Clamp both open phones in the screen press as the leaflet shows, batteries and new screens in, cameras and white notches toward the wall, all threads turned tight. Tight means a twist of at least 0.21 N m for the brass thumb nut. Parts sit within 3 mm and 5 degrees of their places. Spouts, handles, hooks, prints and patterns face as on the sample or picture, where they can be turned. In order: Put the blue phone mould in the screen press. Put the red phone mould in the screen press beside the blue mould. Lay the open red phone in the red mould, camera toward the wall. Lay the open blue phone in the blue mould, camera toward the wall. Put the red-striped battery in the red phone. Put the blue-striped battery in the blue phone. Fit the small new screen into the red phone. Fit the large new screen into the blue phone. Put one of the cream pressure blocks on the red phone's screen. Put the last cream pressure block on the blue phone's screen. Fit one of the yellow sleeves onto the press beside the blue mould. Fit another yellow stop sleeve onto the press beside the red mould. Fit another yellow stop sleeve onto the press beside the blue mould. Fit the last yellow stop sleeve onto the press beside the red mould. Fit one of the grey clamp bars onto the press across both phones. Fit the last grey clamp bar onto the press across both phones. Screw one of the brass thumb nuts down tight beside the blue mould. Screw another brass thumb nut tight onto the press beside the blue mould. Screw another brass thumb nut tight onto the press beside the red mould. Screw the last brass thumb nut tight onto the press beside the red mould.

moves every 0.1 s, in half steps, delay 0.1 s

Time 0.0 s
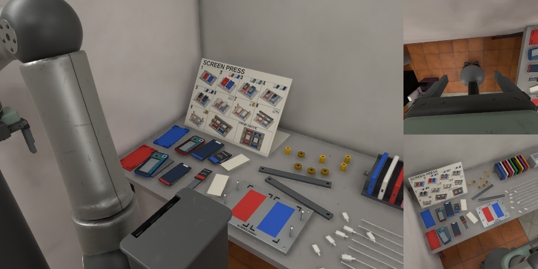C533 R376618410500600500562500579110e446527362

hold
R508502503500504500500
R521504507500508500500
R548510517500518500500
R577516525500530500500
R597520531500540500500
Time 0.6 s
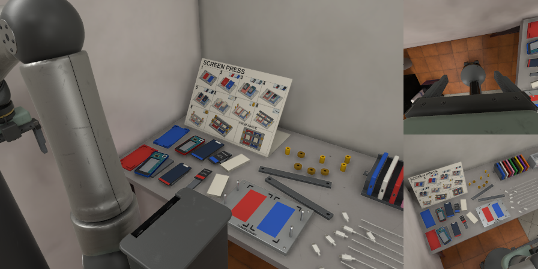C533 R384620413500600500570500572110e447527360

R610522534500544500500
R613522537500546500500
R616522538500546500500
R616524538499546498500
R613524537499546498500
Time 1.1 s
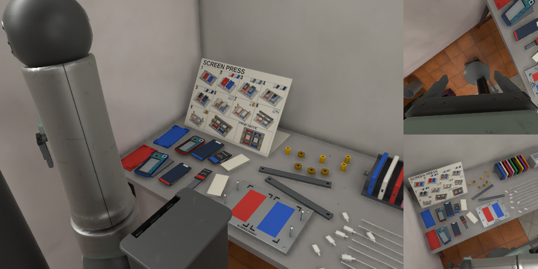C533 R415626423499600500593501536110e452525352

R613524537502544499500
R616524538502544499500
R616524538499546498500
R614524538499546498500
R613522537502546499500
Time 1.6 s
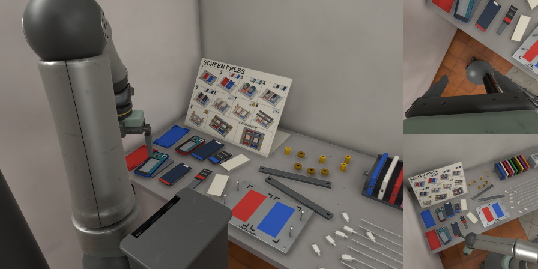C533 R446633433500600500600500492110e456526356

R615522536502546499500
R614524538500546500500
R611524537500544500500e538516551
R600520532499540498500
R585516525501534497500
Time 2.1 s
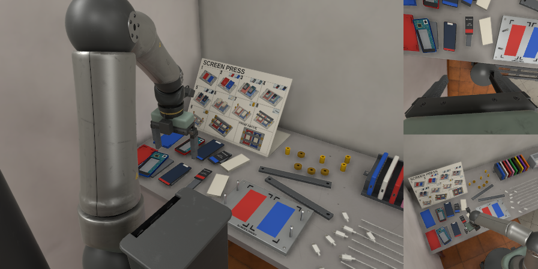C533 R478639443499600500587500451110e464529369

R561512520502524499500
R537508513500514500500
R519504507500508500500
hold
R502500499
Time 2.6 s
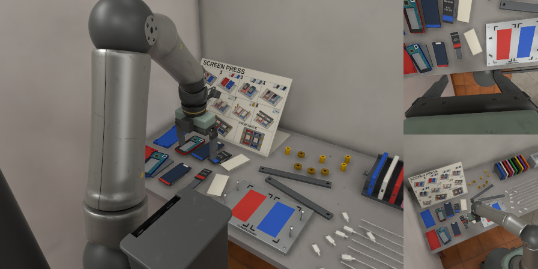C533 R490642447499600500577500436110e469532376

hold
hold
R498502501500498500486
R494504512498488501500
R490510525496476502500
R483518544495454503500
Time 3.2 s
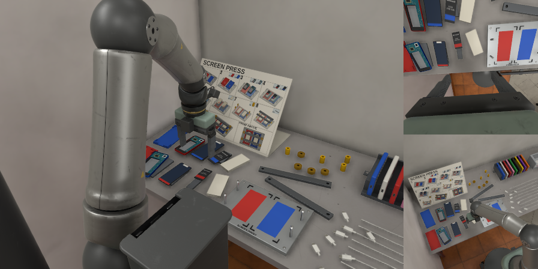C533 R489643449499600499581500442096e470532377

R476524560491434504500
R473530573488422503500
R473534577487416502500
R472534580487416500500e516564583
R473534582486416498500e510568582
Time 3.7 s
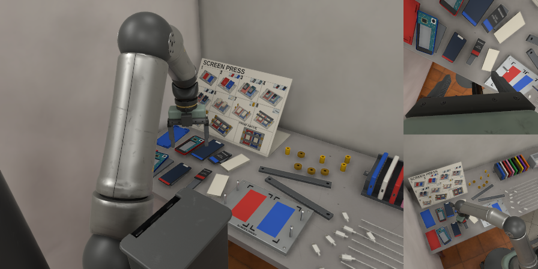C533 R483650467501599488600500506096e474543395

R475532581487414495500
R475532581489414492500
R476534583491414491500
R477532586491414491500
R477532586494416487500
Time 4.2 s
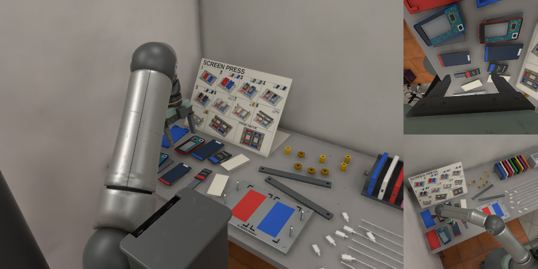C533 R476659490520597484563500578096e472562416

R475532587496414487500
R475532590498414486500
R475532592502414486500
R472530594505414487500
R472530594505414487500
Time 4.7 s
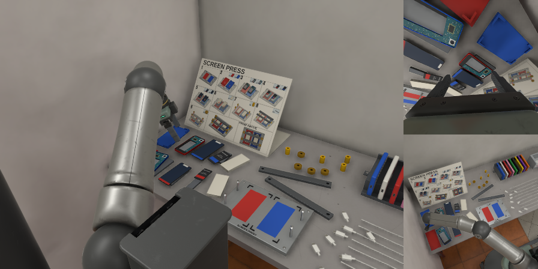C533 R469668515537593505485500599096e463580428

R470532594507414488500e496544515
R470530590510418489500
R474526575510432493500
R477524558509448496500
R489524532505470497500
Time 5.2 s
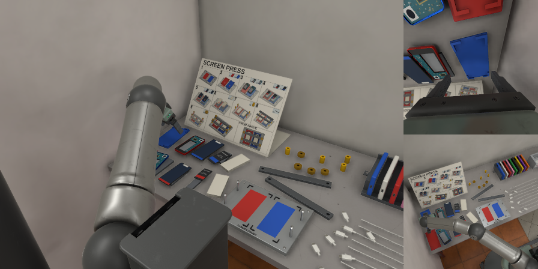C533 R461677538531588536423501564096e461594433

R495524513504488500500
R498514505503496501500
R500504500
hold
hold
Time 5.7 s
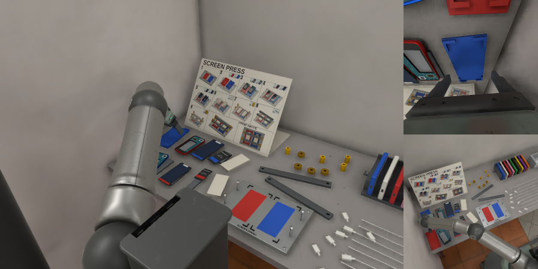C533 R460681541528587541417500556096e461597434

hold
R502508499
R503516496500498500500
R503522496
R503524496
R502522499
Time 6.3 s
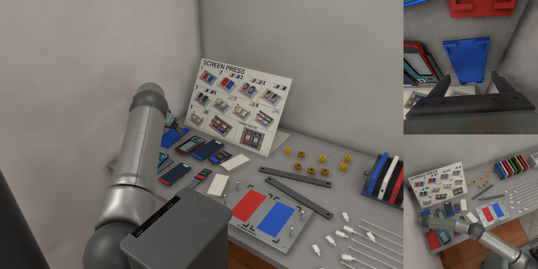C533 R460684540528587541417500556096e462598434

R500514500
R500508500
hold
hold
R500498500500500500477
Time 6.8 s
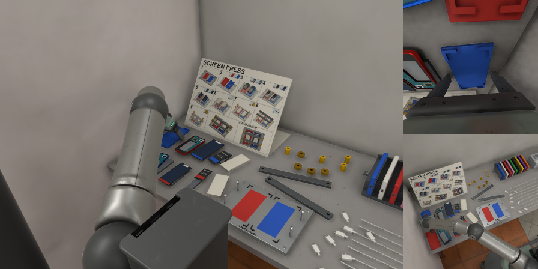C533 R461687540528587541417500556096e462600434

hold
R500500500
hold
hold
R500500500500500500493
R500500500500500500504
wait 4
R500486500
R503468496500502500500
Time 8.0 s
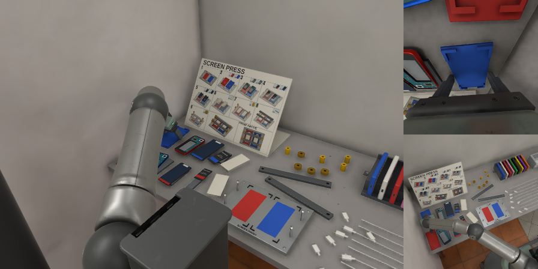C533 R460687540528587542417500556079e462600434

R512450483500512500500
R526446467500524500500
R547458440500544500500
R564476416498562501500e509442478
R573486403497570499500e513452481
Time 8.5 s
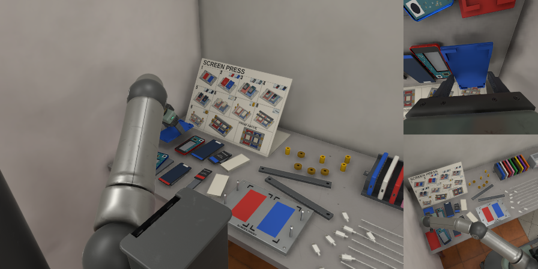C533 R467676532535587536429499571079e462587431

R577490396497576499500
R575490393498578501500
R574490391498578501500
R574490391497578499500
R572490392496578502500
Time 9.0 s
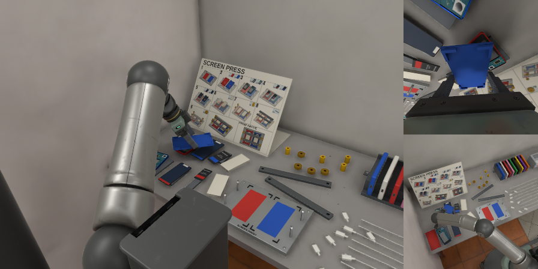C533 R487673504549587504493500600079e466575425

R570488393498576501500
R570488393498576501500
R567490395498578501500e550480476
R568490396499578503500
R566490397499576503500
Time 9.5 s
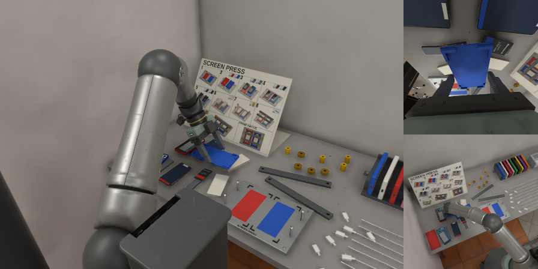C533 R507670474538587469562501579079e476567418

R564488398498576501500
R562490399498578501500
R563490401501576502500
R564490403501576502500
R563488405500576500500
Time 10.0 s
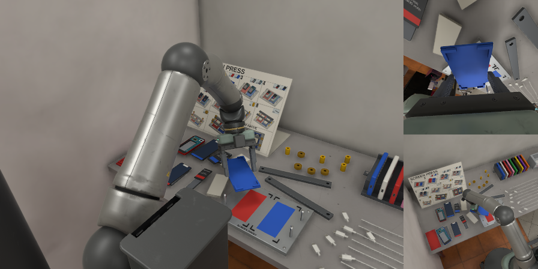C533 R524667446506588452599502516079e491561408

R562490408500574500500
R559496411501570502500e558492450
R553516426501560502500
R539538443500546500500
R524558466498528501500
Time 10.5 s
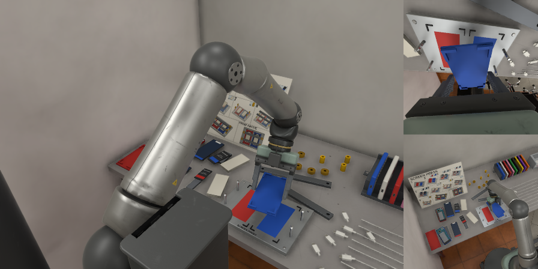C533 R541667421474588460587503450079e506558396

R513564485500514500500
R506552495
R501532497
R500516500
R498504501500500500500
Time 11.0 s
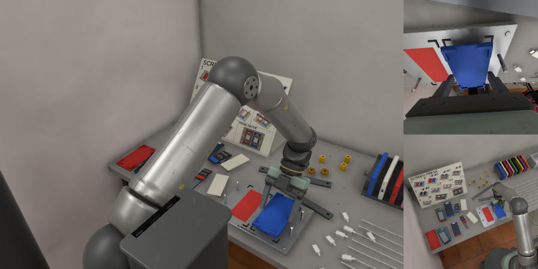C533 R545680416468588464579503438079e512566397

hold
R500498500
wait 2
R500502500
R501504502
R501506502500502500500
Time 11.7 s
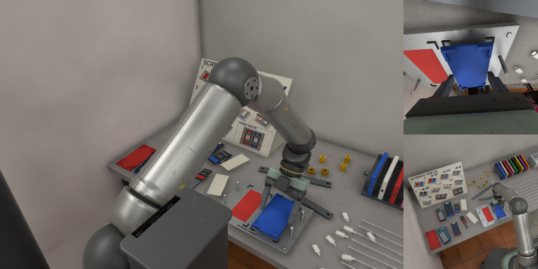C533 R544681417468588464579503438079e513566397

R500506500
R499504498
R498502496
R498500496498500501500
R501502497496500502500
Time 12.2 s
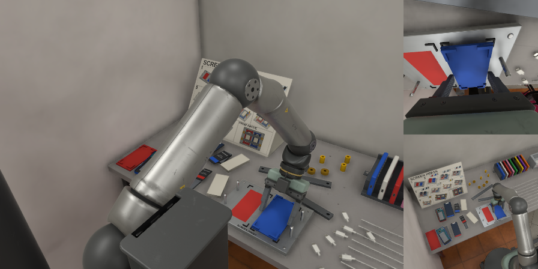C533 R544683416468588464578503438079e513567398

R502502499
R502500499498500501500
R502500499497500499500
R502502499496500495500
R503502501
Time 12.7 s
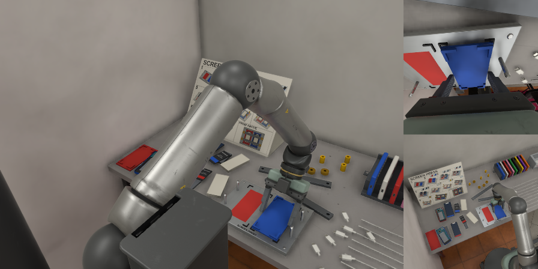C533 R545683416467587462578502438079e513568399

R502502504499500498500
R501502502
hold
hold
R500502500500500500510
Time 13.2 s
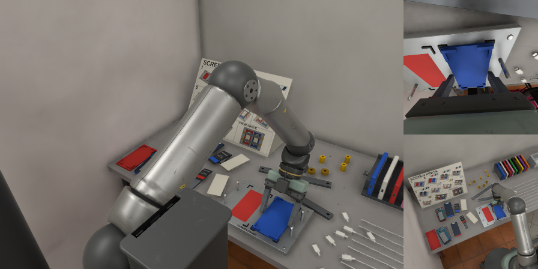C533 R545683416469587461578500438079e513569400

R500502500500500500506
hold
hold
R498496501
R498482501
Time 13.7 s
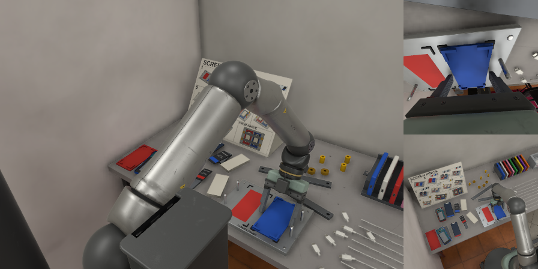C533 R545684416469587461578500438085e513569400

R496466502500498500500
R488446508502490499500
R473432517502478499500
R448448530502460499500
R426476545504444498506
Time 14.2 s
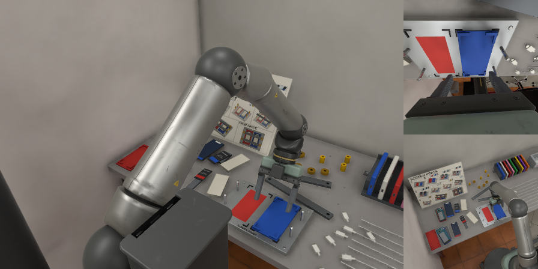C533 R540671419475587458585500448085e507561398

R412496556505430497500e434470516
R403504562506424499500e435478518
R400508564504424500500e434484519
R399508566506422499500
R399508566507422501500
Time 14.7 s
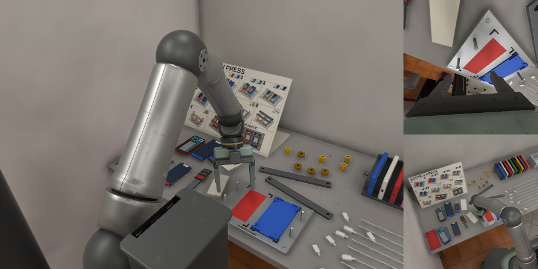C533 R514670435507590456599500515091e488553402

R398508569506422504500
R396510570504422505500
R396510570504424505500
R396508570504424505500
R394508571505424506500e462506514
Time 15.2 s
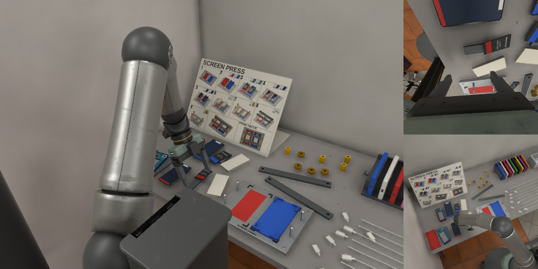C533 R486673455530592476562500579091e471552407

R392508570503422507500e468510516
R393508569503422505500e468514517
R390508571501424506500
R390508571500424509500
R389508569499422507500
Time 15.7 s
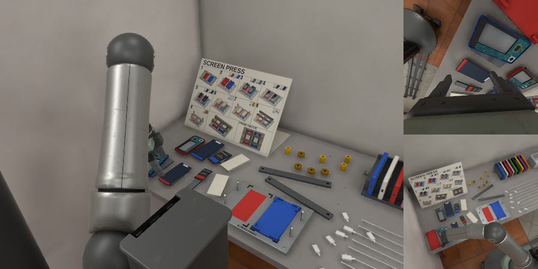C533 R455675474532595502491501600091e461556412

R391508568499424507500
R393508565499428507500
R403510558498432505500
R422514546499446503500
R447520532499462503500
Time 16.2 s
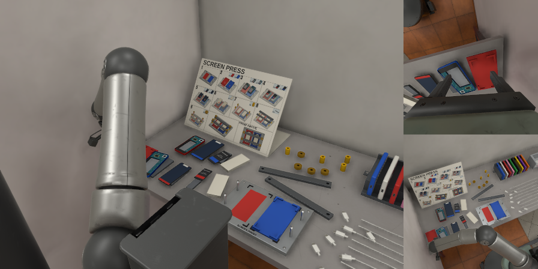C533 R426677492519596519430500571091e456565420

R473526517499480503500
R490526507
R496516502
R500504500500500500500
R502500499
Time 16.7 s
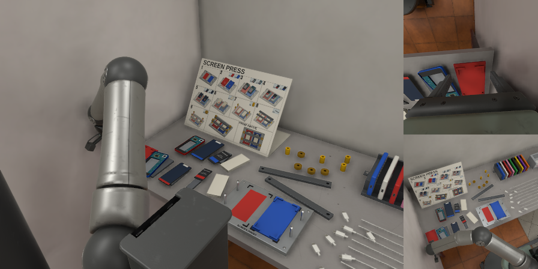C533 R421683495516597520421500561091e454572424

hold
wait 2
R500512500500498500500e507508505
R501522502
R501524502
R500518500
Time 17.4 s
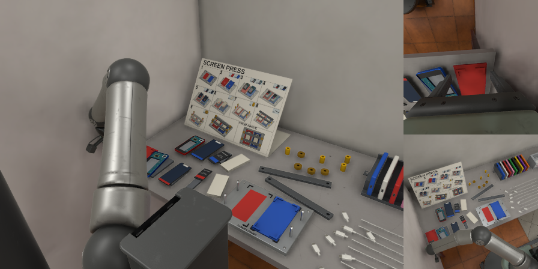C533 R421685495516597520420500561091e454574425

R500512500
hold
R500500500
R500498500500500500482
hold
